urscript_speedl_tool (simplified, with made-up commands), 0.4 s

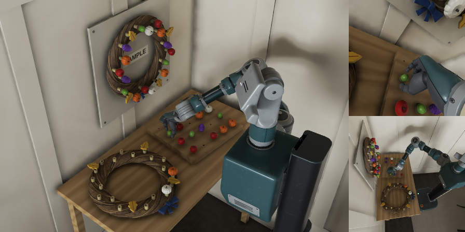R -16 1263 1465, -2 100 1, -50 -2 86, 23, tips 15 20 124, 15 73 125, 7 44 74, -10 40 66, -21 39 60. Base. Camera 1317, 0 62 78, 100 0 0

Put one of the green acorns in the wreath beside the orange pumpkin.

speedl(in_tool([0.000, 0.000, 0.000, 0.00, 0.00, 0.00]), a=5)
rq_move(236)
set_thumb([0.000, 0.022, -0.002])
set_index([0.001, -0.024, 0.000])
set_middle([0.000, 0.000, 0.000])
set_ring([0.000, 0.000, 0.000])
set_little([0.000, 0.000, 0.000])
set_base([0.000, 0.000, 0.000])
